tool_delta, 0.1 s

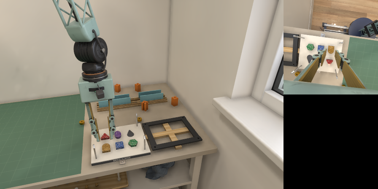R -168 513 603, 3 99 -12, -98 0 -22, 41. Base. Camera 1404, -1 48 87, 100 3 0

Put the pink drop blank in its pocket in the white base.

R459497466499499501503 B500500500
